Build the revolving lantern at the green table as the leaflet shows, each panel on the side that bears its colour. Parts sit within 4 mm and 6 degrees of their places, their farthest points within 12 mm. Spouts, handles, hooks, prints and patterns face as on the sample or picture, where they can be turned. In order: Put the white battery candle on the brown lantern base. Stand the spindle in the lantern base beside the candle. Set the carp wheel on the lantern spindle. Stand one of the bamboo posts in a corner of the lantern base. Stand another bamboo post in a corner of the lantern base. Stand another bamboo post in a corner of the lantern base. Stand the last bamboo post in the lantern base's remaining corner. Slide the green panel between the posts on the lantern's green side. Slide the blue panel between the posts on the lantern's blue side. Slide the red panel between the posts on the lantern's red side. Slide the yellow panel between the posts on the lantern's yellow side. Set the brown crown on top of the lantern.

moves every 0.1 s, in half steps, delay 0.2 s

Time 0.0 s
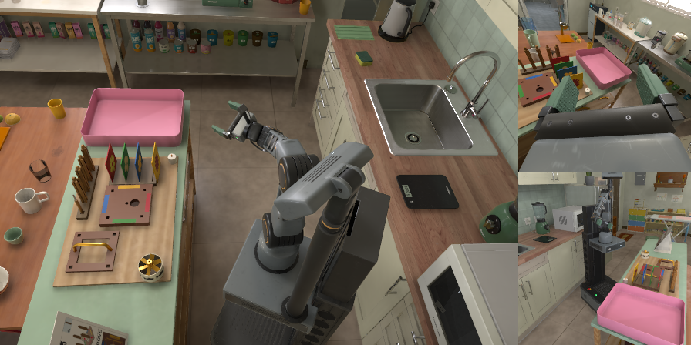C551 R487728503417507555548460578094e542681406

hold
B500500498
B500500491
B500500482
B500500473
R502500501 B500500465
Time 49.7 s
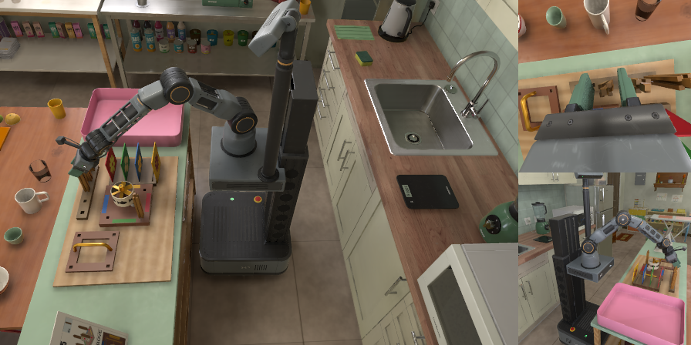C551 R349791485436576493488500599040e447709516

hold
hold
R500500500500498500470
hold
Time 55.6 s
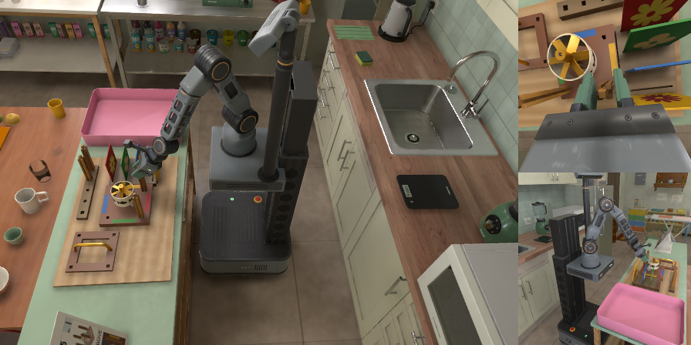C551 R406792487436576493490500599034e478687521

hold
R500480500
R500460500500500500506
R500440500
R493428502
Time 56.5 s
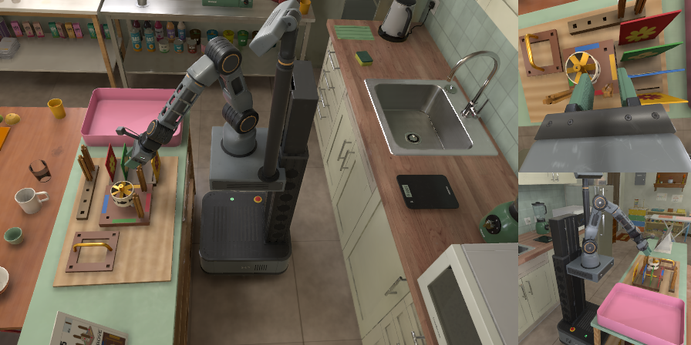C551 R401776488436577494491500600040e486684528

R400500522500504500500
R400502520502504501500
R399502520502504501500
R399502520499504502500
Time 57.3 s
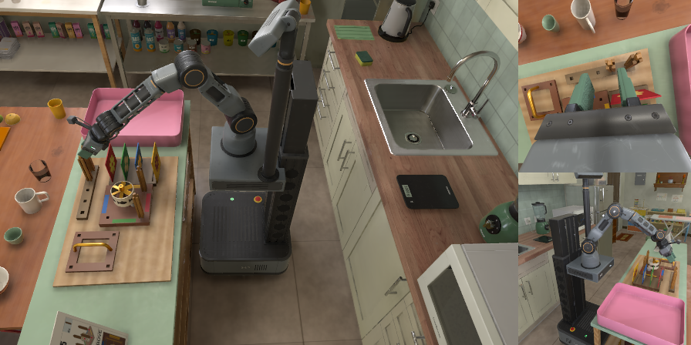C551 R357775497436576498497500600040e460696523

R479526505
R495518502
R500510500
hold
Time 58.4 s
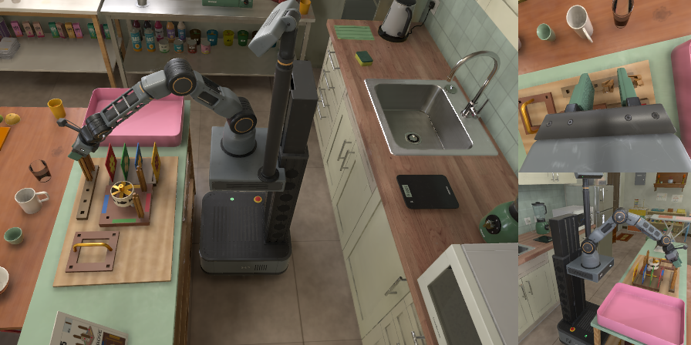C551 R348781498436576498498500600040e450704522

R500542500
R500542500500502500490
R500536500
R500532500
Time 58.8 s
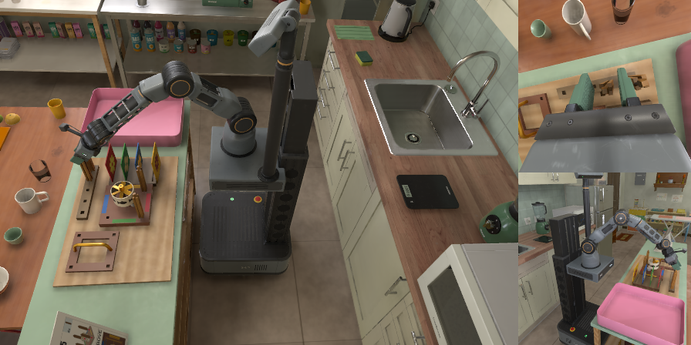C551 R348789498436576499499500600040e447707521

R500518500
hold
hold
R500498500500500500470
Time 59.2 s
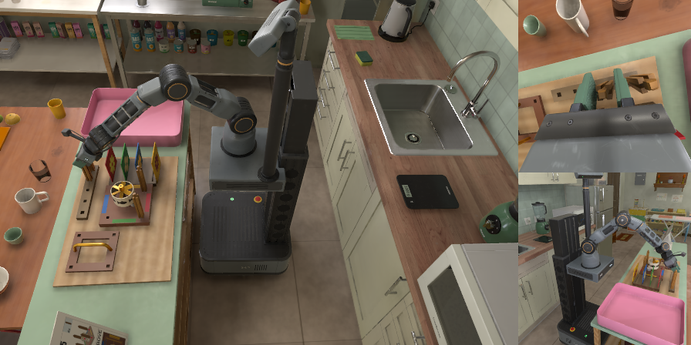C551 R348793498436576499499500600030e446708521

hold
hold
hold
hold
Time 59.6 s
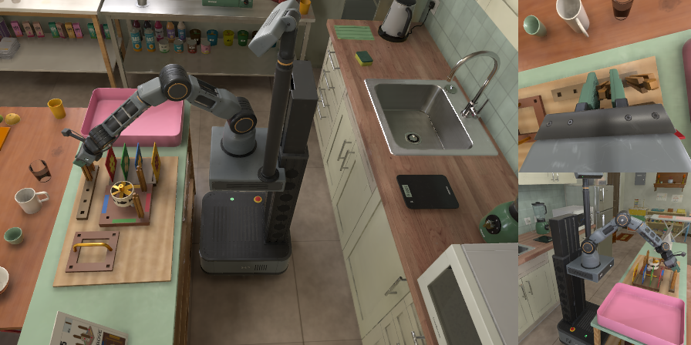C551 R348793498436576499499500600019e446708521

hold
R500482500
R503464497
R513452483500498500500
R522450465
R537466441500496500500
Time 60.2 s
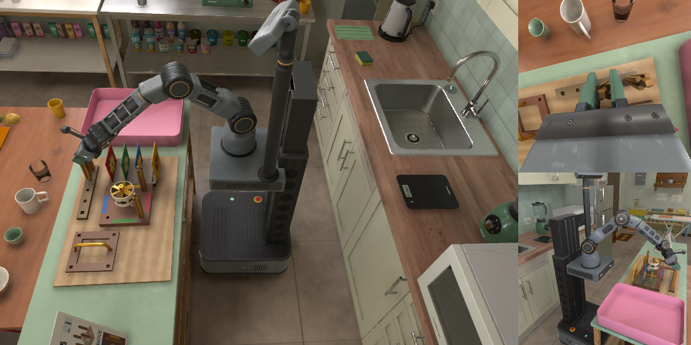C551 R349786497435576498498500600019e449705521

R549486422500496500500
R553494415500496500500
R554496413500494500500
R556494414500494500500
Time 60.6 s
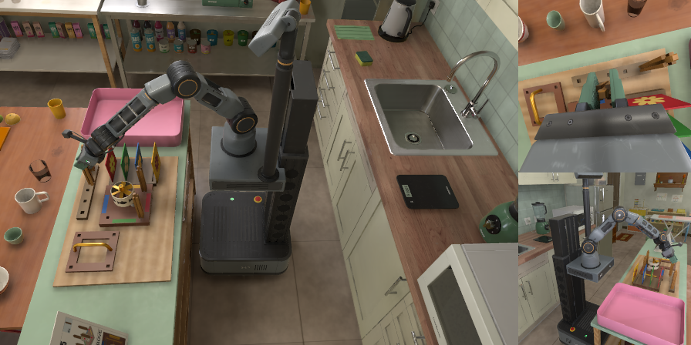C551 R359781481435576497495500600019e456701516

R556494414501496498500
R553496415501496498500
R549498420500494500500
R538512439
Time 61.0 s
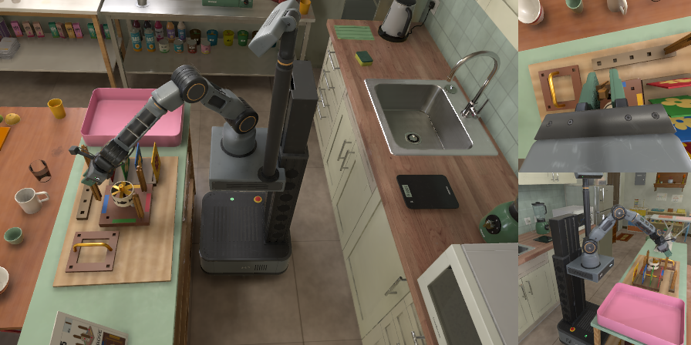C551 R370780464436577495492500600019e460701510

R524526464
R511526483
R504516495
R500508500
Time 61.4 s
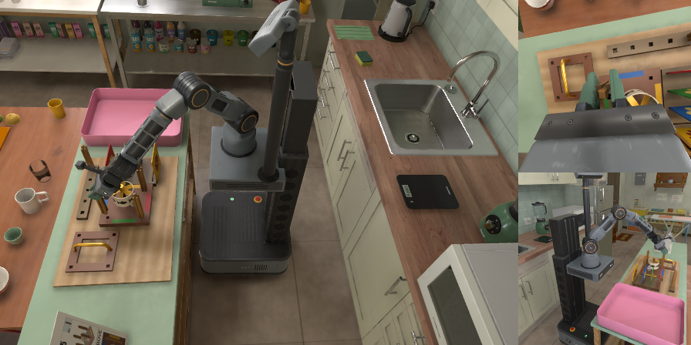C551 R377784453436576494490500599019e462703504

R499504502
hold
hold
hold
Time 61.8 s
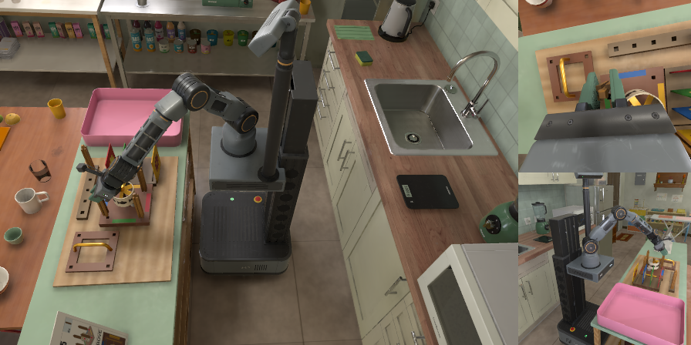C551 R377786453436577494490500599019e462703503

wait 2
R501502498
R501504498
R501510498
R500518500
R500522500
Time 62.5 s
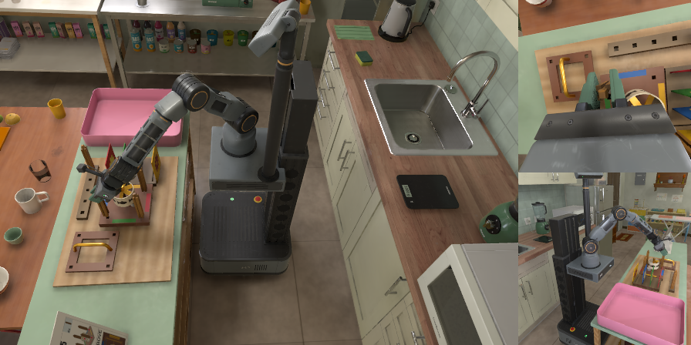C551 R377787453436576494490500599019e462704503

R499524502
R499528502
R497536501
R497536501
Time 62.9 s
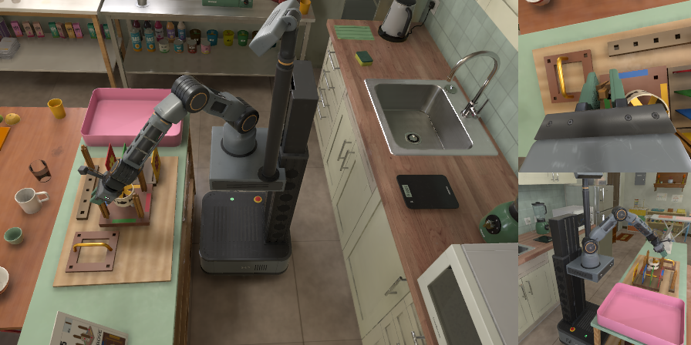C551 R377789453435576493490500599019e461705502

hold
hold
hold
R496536500
R493540502
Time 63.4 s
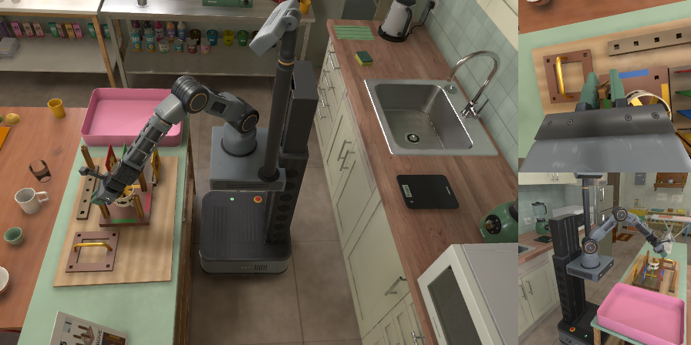C551 R377790453435576493490500599019e461705502

R493542502
R493540502
hold
R496536500
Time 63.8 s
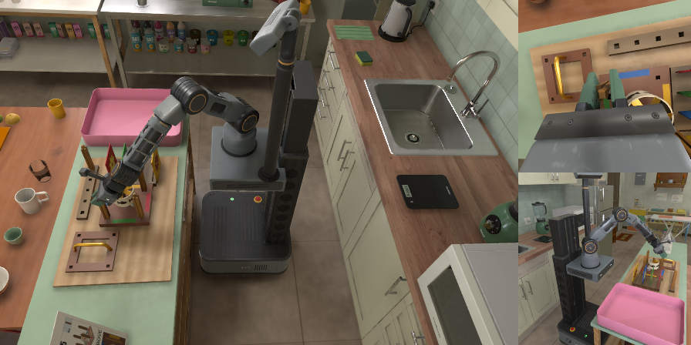C551 R377792453436576493490500599019e460706501

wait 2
R496526500
R497516501
R499508502
R499502502
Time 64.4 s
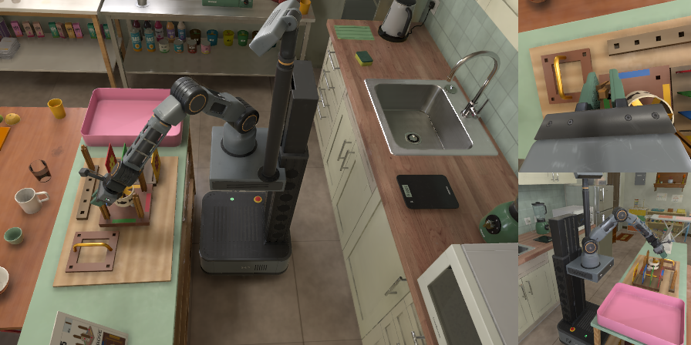C551 R377792453436576493490500599019e460706502

R499500502
R499500502501500498515
hold
R502500501
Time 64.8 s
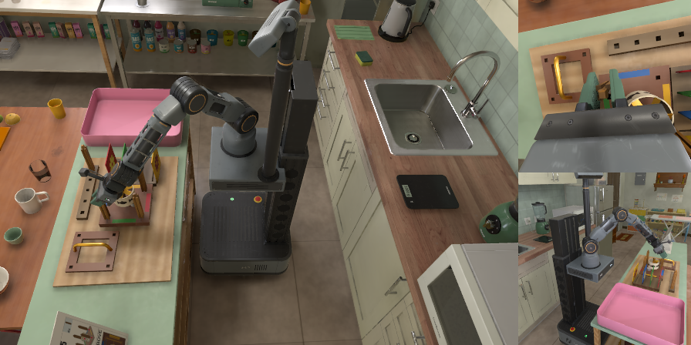C551 R377792453436577493490500599019e460706502

hold
hold
hold
hold
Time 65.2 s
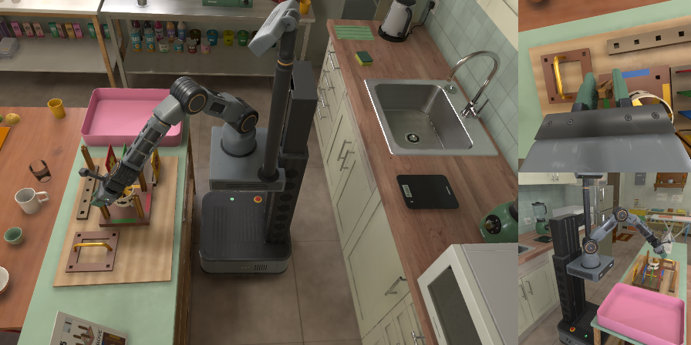C551 R377792453436577493490500599034e460705502

hold
R500480500
R500458500500500500506
R500440500
R497436503499500502500
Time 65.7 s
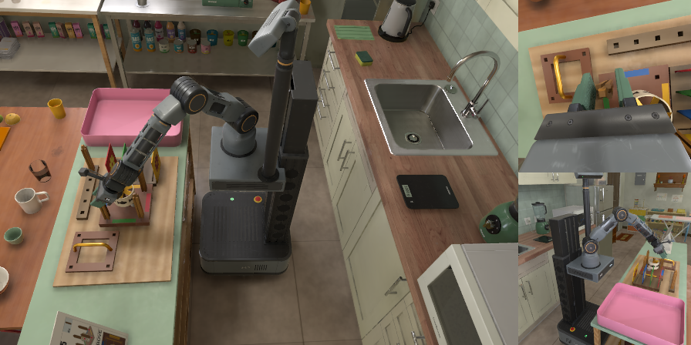C551 R377788453436577493490500599034e462704503

R489442517496498509500
R478456536494496517500
R468474552495494519500
R465490559496492518500
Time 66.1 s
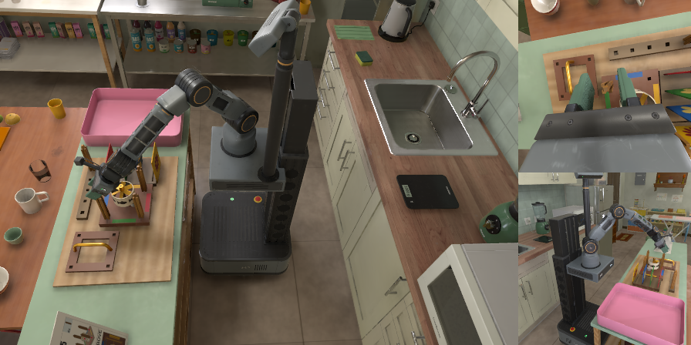C551 R376776455432573491489501599040e465698508

R466500562493490512500
R466500562492488510500
R466500562493488506500
R468500563495490502500
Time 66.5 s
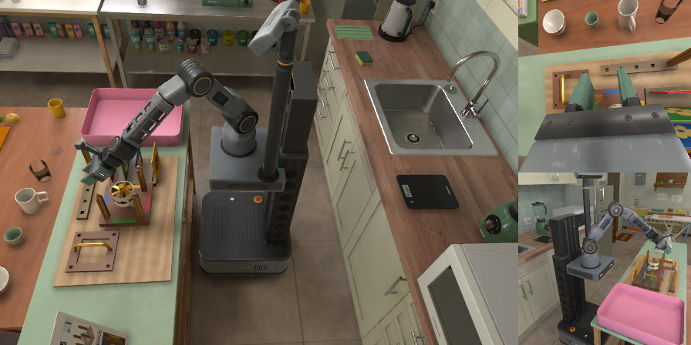C551 R368774468426565483482505598040e464696516

R468500563496490499500
R468502563498490495500
R468502563498490493500
R468502563501490492500
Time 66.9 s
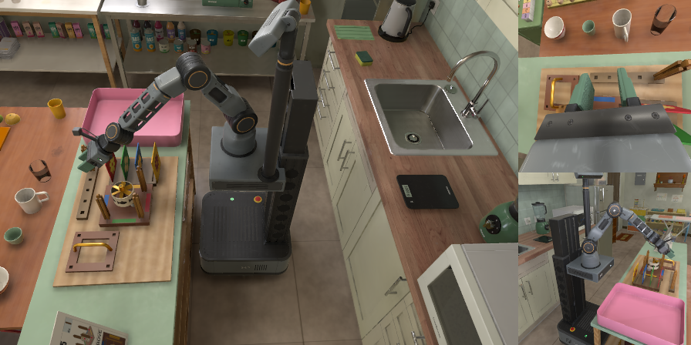C551 R361774482427563474474508596040e461695523

R467502565507494488500
R469504565509496486500
R467506571515498484500
R469506570516500485500
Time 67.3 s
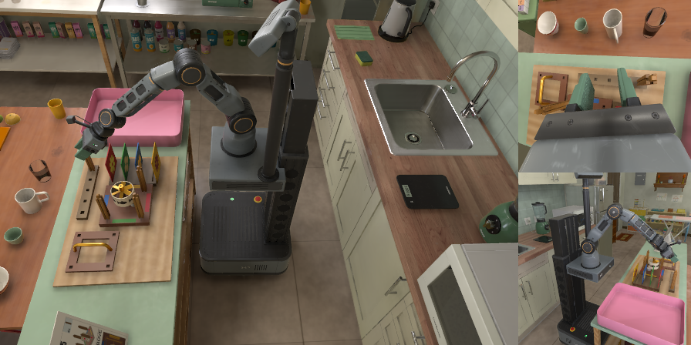C551 R354774495433569471468509594040e456697529

R477518555516500487500
R483530539512502490500
R490530520508502495500
R498518506
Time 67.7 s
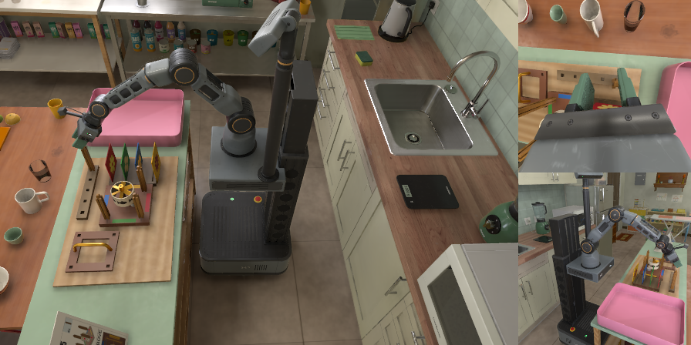C551 R348777509442579479468501595040e450701531

R500508500500500500500
hold
hold
hold
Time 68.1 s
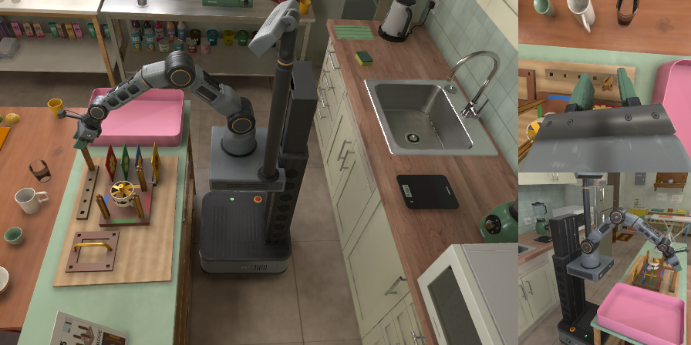C551 R347781511443580482469500595040e449702531

hold
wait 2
R500516500
R500534500
R500542500
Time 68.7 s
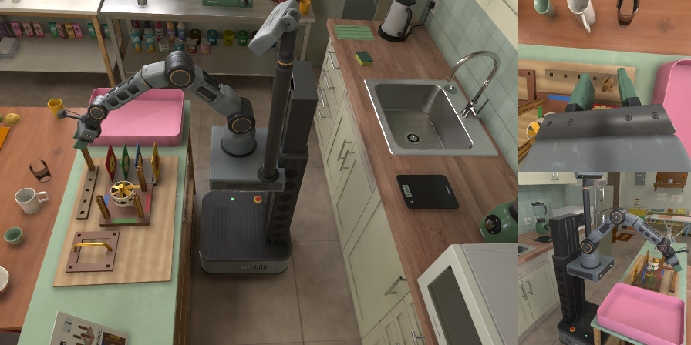C551 R347781511443580481469500595040e449703531

R500540500500500500490
R500536500500500500500
R500530500
R502518501
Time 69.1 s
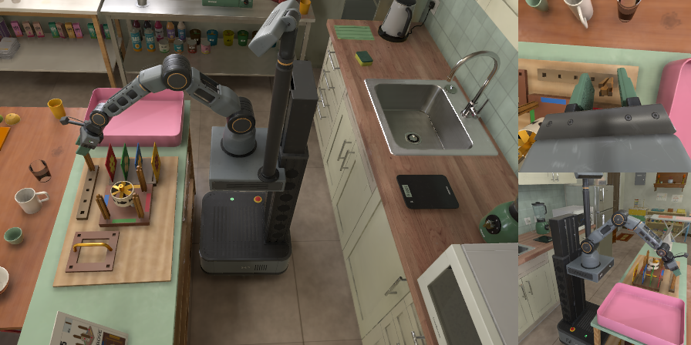C551 R347790511443580481469500595040e446706531

hold
hold
R500500500500500500470
hold
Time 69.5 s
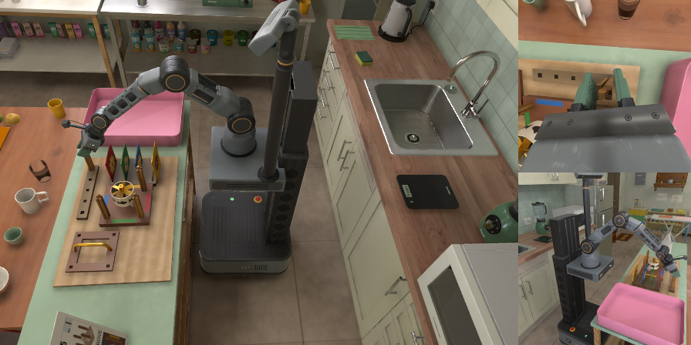C551 R347793511443580481469500595030e445707531

hold
hold
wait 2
R500480500
R501460498500498500500
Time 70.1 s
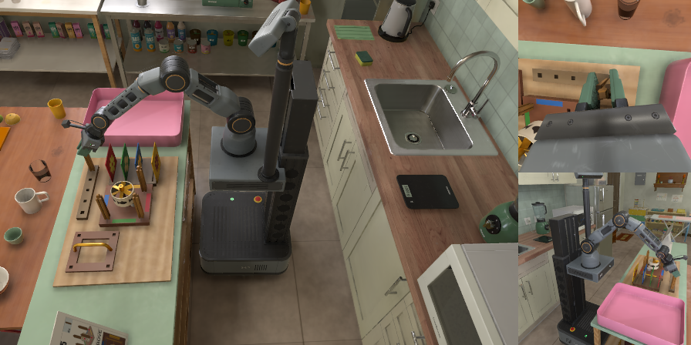C551 R347793511443580482469500595019e445707531

R503450493500488500500
R504456484500476500500
R508470473500468500500
R514486463499464502500
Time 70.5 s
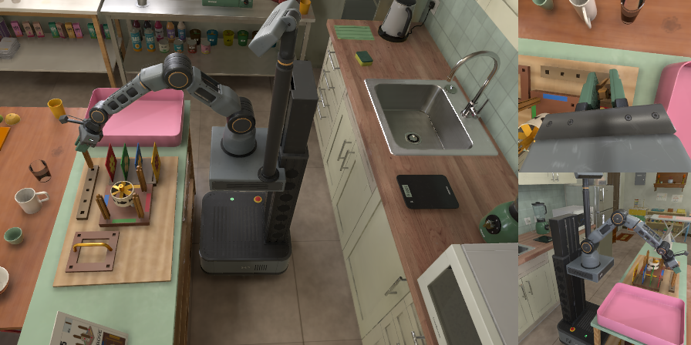C551 R348784509445580476460500592019e448704531

R518496458499462502500
R520498458500462500500
R522496459500462500500
R526496460500462500500
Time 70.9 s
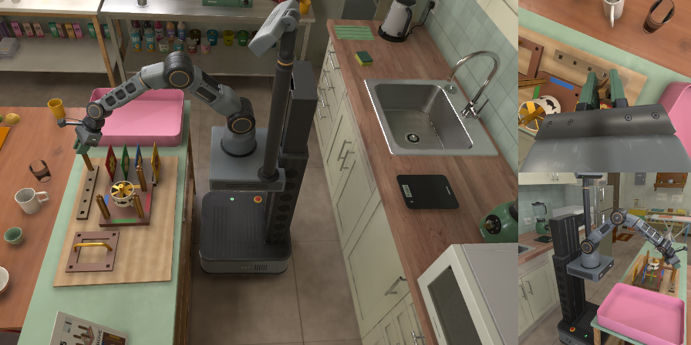C551 R351782501452580464439499579019e448703531

R529496464500462500500
R530496466500462500500
R532496467500462500500
R535498470501462498500
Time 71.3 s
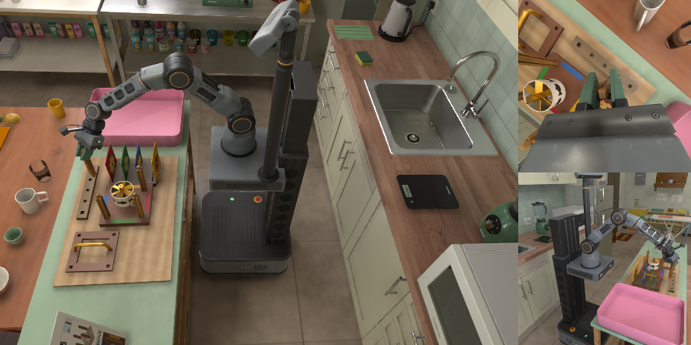C551 R358781492466580450417499555019e448704530

R538498474499462497500
R539496476498464499500
R541496477500464500500
R542496479500462500500
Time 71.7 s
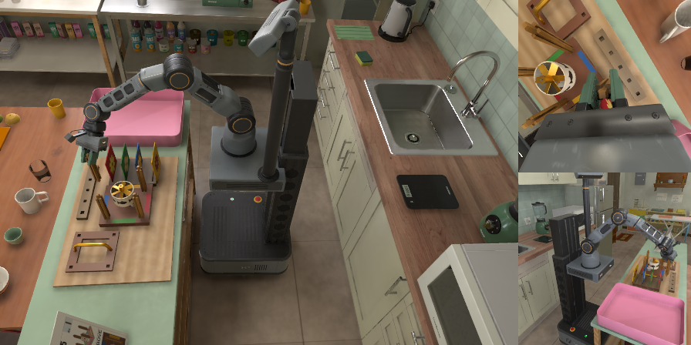C551 R365781486480580443405500532019e448704529

R541498483500462500500
R540500485500464500500
R534512489501470498500
R524524494501478498500
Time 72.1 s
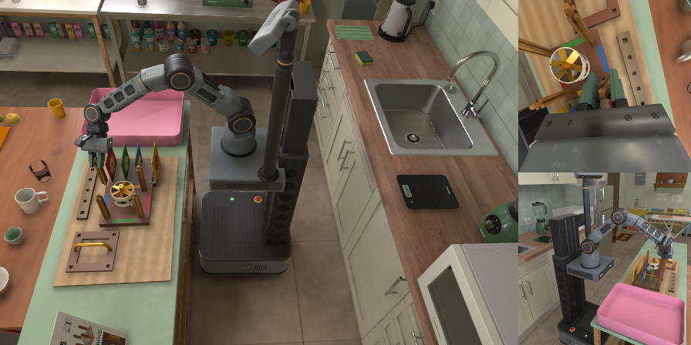C551 R375780482499580440400499501019e449703528

R510526497500488500500
R502520501500496500500
R500510500
hold
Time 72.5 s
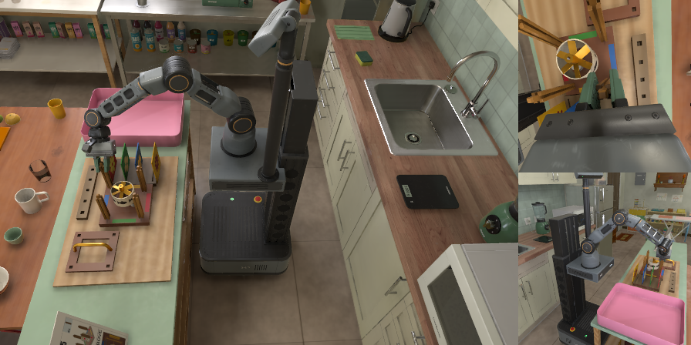C551 R378785481506580440400500490019e447705527

R500500500
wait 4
R501502503
R501506503
R499512502
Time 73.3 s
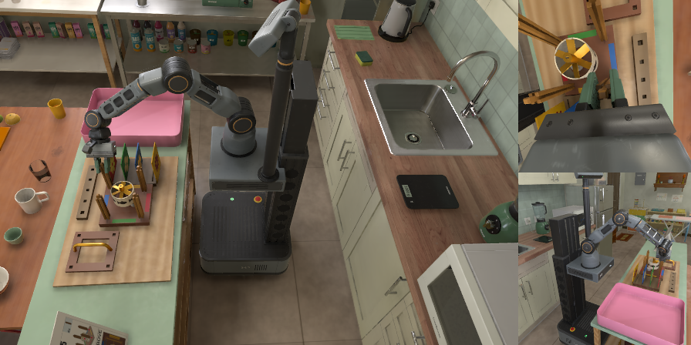C551 R378786481506580440400500490019e447705527

R500518500
R500522500
R500522500
R500528500
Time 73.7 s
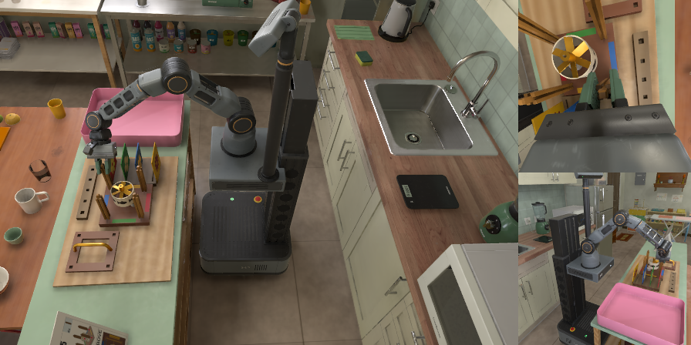C551 R378788481506580440400500490019e446706527

R501536498
R501534498
hold
hold
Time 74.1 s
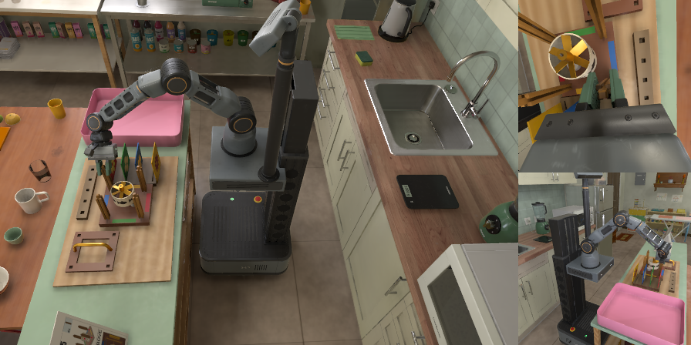C551 R378790481505579440400499490019e445707527

hold
R501534496
R501540496
R500542496
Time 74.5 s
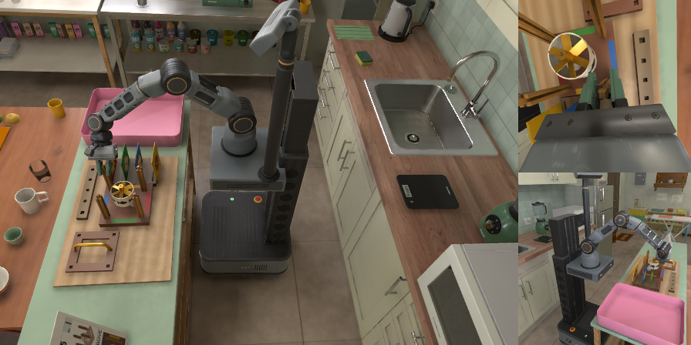C551 R378790481505579439400499490019e445708527

R500542494
hold
hold
R501524496
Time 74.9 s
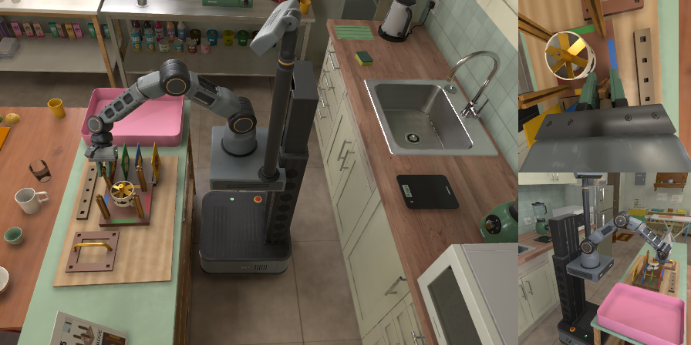C551 R378792481506580440400500490019e444708527

R501514498
R500508500
R502502501
R502500501
R500498500502500501515
